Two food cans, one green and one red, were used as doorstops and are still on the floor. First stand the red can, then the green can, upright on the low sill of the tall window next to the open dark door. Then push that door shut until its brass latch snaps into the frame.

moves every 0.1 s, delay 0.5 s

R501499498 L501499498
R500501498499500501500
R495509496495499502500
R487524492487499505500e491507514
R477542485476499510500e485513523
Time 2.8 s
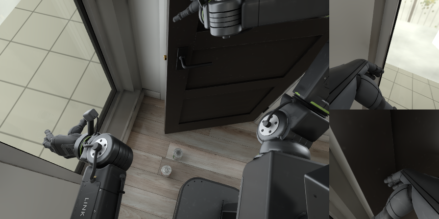C566 R514608378436566539556506583081t513490603i518589604m503590605r489590602l476588586e603569334 L435631297470562573592498539081t513510603i518411604m503410605r489410602l476412586e469598200

R468560475464501514500e480522532
R462576464452504518500e476533540
R460586451440509519500e472545545
R460591438429517520500e471557547
R462590428419527518500e472571546
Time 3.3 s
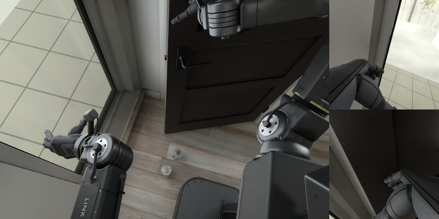C566 R512611377434567535555511583081t513490603i518589604m503590605r489590602l476588586e602570336 L435631297471562573592498539081t513510603i518411604m503410605r489410602l476412586e469598200

R466586423410538513500e475584541
R471579425404549506500e483597533
R477572433399558497500e492606522
R483568446397565488500e502613507
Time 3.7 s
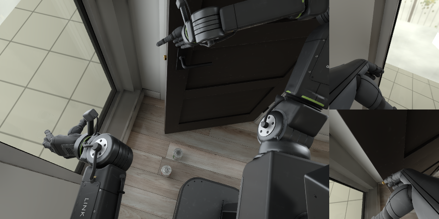C566 R501630369424564511552550569081t513490603i518589604m503590605r489590602l476588586e595579348 L435631297471562573592498539081t513510603i518411604m503410605r489410602l476412586e469598200

R491570461396570479500e514613492
R501575475398572471500e525609477
R513584485401573465500
R527592490406571462500
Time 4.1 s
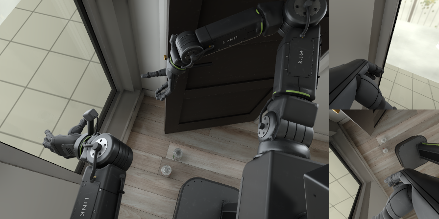C566 R486662343409540488542585469081t513490603i518589604m503590605r489590602l476588586e586603362 L435631297471562573592498539081t513510603i518411604m503410605r489410602l476412586e469598200

R540597490413569460500
R551596486421564460500
R558590480430559462500
R559580475440552466500
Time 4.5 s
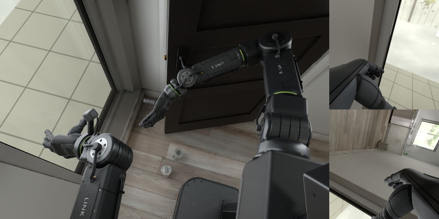C566 R481685329415552506488492401081t513490603i518589604m503590605r489590602l476588586e589638362 L435631297471562573592498539081t513510603i518411604m503410605r489410602l476412586e469598199

R556566473451544471500
R548551475462534476500
R536535480474524483500
R522520487485514489500
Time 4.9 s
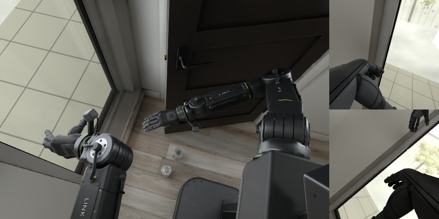C566 R492716325446583489419445483081t513490603i518589604m503590605r489590602l476588586e602664346 L435631297471562573592498539081t513510603i518411604m503410605r489410602l476412586e469598199

R510509493493507495500
hold
hold
hold
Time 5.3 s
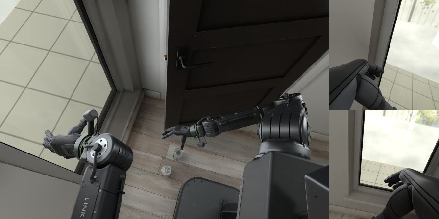C566 R511740316461583460417486553081t513490603i518589604m503590605r489590602l476588586e613673328 L435631297471562573592498539081t513510603i518411604m503410605r489410602l476412586e469598200

hold
hold
R501498498
hold
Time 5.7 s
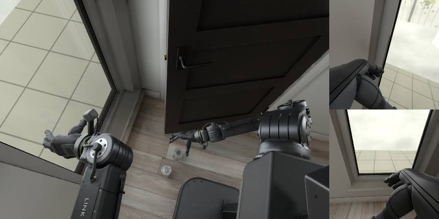C566 R516745313462580453424502565081t513490603i518589604m503590605r489590602l476588586e616675323 L435631297471562573592498539081t513510603i518411604m503410605r489410602l476412586e469598200

hold
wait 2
R501501499 L501501499
R501504499e498503503 L501504499e500505501
R501507499e498507504 L501508499e500509501
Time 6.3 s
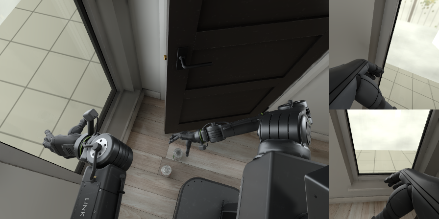C566 R516745312462580453424502565081t513490603i518589604m503590605r489590602l476588586e616675323 L435631297471562573592498539081t513510603i518411604m503410605r489410602l476412586e469598200

R500511499e499512503 L501512499e500513500
R500515499e499517502 L501515499e500517500
R500520499e500521501 L501519498e500521500
R501524499e499525500 L501524498e500525500
R501528499e499528499 L500528498e499528500
R501531499e498530499 L500531499e499530500
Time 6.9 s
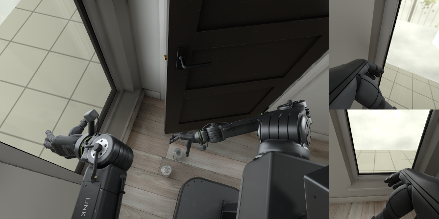C566 R516746312462580453424502565081t513490603i518589604m503590605r489590602l476588586e616675324 L435632297471562573592498539081t513510603i518411604m503410605r489410602l476412586e469599200

R500532499e498530499 L501532499e499531500
R500529499e498529500 L501529499e499529500
R500527499e499528500 L501527498e500528500
R501527499e499528500 L501527498e500528500
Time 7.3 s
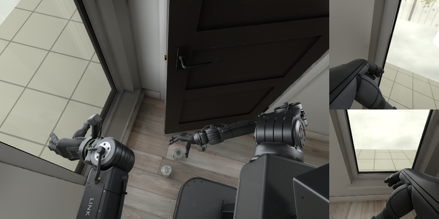C566 R516753312462580453424502565081t513490603i518589604m503590605r489590602l476588586e616682324 L435639297471562573592498539081t513510603i518411604m503410605r489410602l476412586e469605200

R501527499e500528500 L501527498e500528500
R501528499e499528500 L501528499e500528500
R500526500e500527500 L501526499e500527500
R500525500e500527501 L501525499e500527500
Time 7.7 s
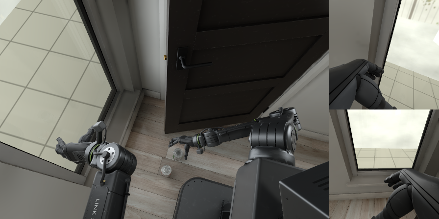C566 R516763312462580453424502565081t513490603i518589604m503590605r489590602l476588586e615691324 L435649297471562573592498539081t513510603i518411604m503410605r489410602l476412586e469615200

R500526500e500527501 L501525498e500528500
R501528499e499528500 L501527498e500528500
R501527499e499528500 L500527499e500528500
R501526499e500527500 L500527499e500527500
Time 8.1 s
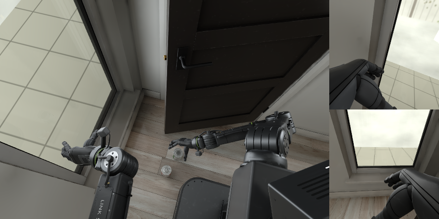C566 R516772312462580453424502565081t513490603i518589604m503590605r489590602l476588586e615700324 L435658297471562573592498539081t513510603i518411604m503410605r489410602l476412586e469624200

R500525499e500527501 L501526499e500527500
R500527499e499528500 L501527499e500528500
R500527499e499528500 L501527499e500528500
R501527499e500527500 L501526499e500528500
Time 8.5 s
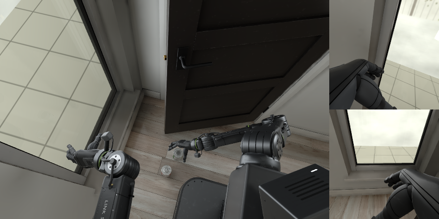C566 R516780312462580453424502565081t513490603i518589604m503590605r489590602l476588586e615709324 L435666297471562573592498539081t513510603i518411604m503410605r489410602l476412586e469633200

R501526499e500527501 L501525498e500527500
R501527499e500528500 L501527498e500528500
R500527500e500528501 L501527498e500528500
R500528500e499529500 L500528499e500529500
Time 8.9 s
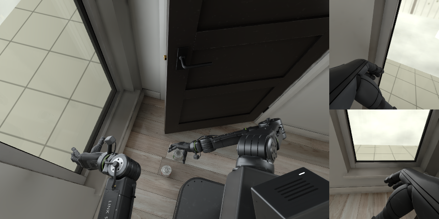C566 R516789312462580453424502565081t513490603i518589604m503590605r489590602l476588586e615718324 L435675297471562573592498539081t513510603i518411604m503410605r489410602l476412586e469642200

R500527500e499528501 L500527499e500528500
R500528499e499528500 L500528499e500528500
R501526499e500527500 L501526499e500527500
R501525499e500527500 L501525499e500527500
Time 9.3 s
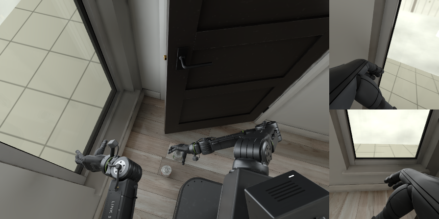C566 R516799312462580453424502565081t513490603i518589604m503590605r489590602l476588586e615727324 L435685297471562573592498539081t513510603i518411604m503410605r489410602l476412586e469651200

R501525499e500527501 L501525499e500527500
R500526499e500528501 L501526499e500528500
R500528500e499529500 L501528499e500529500
R500528500e499529500 L501528499e500529500
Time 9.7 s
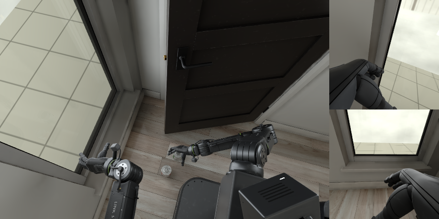C566 R516808312462580453424502565081t513490603i518589604m503590605r489590602l476588586e615737324 L435694297471562573592498539081t513510603i518411604m503410605r489410602l476412586e469661200

R500528500e499528500 L501528499e500529500
R500527499e499528500 L501527499e500528500
R501527499e500527500 L500526499e500527500
R501527499e500527500 L500526499e500527500
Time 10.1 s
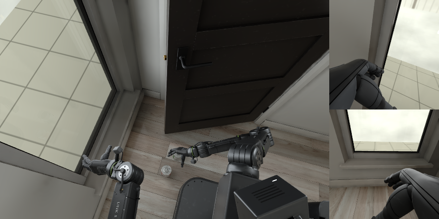C566 R516817312462580453424502565081t513490603i518589604m503590605r489590602l476588586e616746324 L435703297471562573592498539081t513510603i518411604m503410605r489410602l476412586e469670200

R501526499e500527500 L500526499e500527500
R500526500e500527501 L501526499e500527500
R500525500e500527501 L501525499e500527500
R500523500e500526502 L501523498e500526500
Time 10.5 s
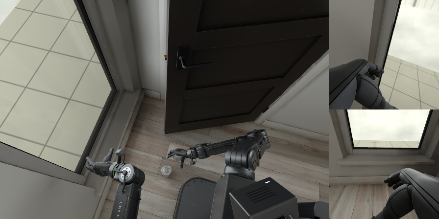C566 R516827312462580453424502565081t513490603i518589604m503590605r489590602l476588586e615755324 L435713297471562573592498539081t513510603i518411604m503410605r489410602l476412586e469679200

R500520499e501524502 L501520499e501524499
R500517499e501520502 L500517499e501520500
R500512499e501515501 L500512499e501515500
R501508500e500509500 L501508499
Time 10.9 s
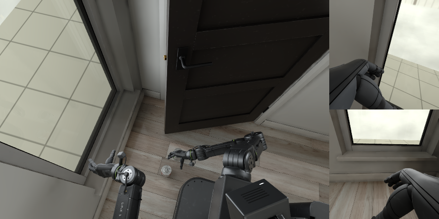C566 R516835312462580453424502565081t513490603i518589604m503590605r489590602l476588586e615764324 L435721297471562573592498539081t513510603i518411604m503410605r489410602l476412586e469688200

Re500505500
hold
hold
hold
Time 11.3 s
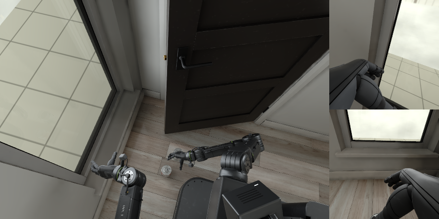C566 R516843312462580453424502565081t513490603i518589604m503590605r489590602l476588586e616772324 L435729297471562573592497539081t513510603i518411604m503410605r489410602l476412586e469696200

hold
R500502499 L500502499
R500507499e499507500 L500507499e500507500
R500514499e499515500 L500514499e500514500
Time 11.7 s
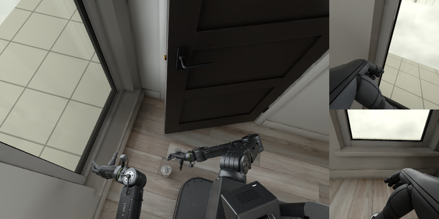C566 R516845312462580453424502565081t513490603i518589604m503590605r489590602l476588586e616774324 L435731297471562573592498539081t513510603i518411604m503410605r489410602l476412586e469698200

R500522500e499522501 L501521499e500522500
R500528500e499527499 L501528499e499528500
R500531500e498529499 L501531499e499530500
R500530499e499529499 L500530499e499530500
R500529499e499529499 L500529499e499529500
R500527499e500528500 L500527499e500528500
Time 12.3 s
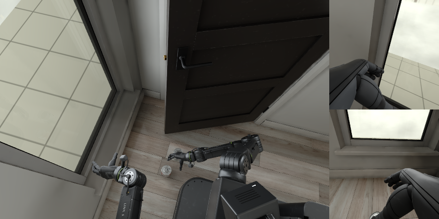C566 R516847312462580453424502565081t513490603i518589604m503590605r489590602l476588586e616776324 L435733297471562573592498539081t513510603i518411604m503410605r489410602l476412586e469700200

R500528500e500528500 L501528499e500528500
R500526500e500527500 L501526499e500527500
R501526500e500527500 L501526499e500527500
R501526500e500527500 L501526499e500527500
